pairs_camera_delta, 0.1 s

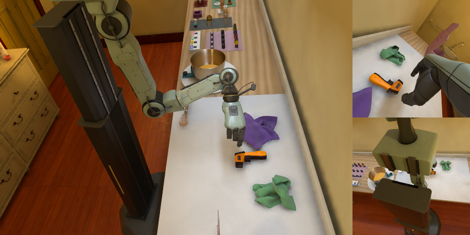R 263 81 1206, 13 70 70, -1 71 -71, 41, tips 19 15 149, 19 97 150, 8 52 89, -14 48 79. Base. Camera 1074, -14 -70 -70

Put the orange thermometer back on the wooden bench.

done
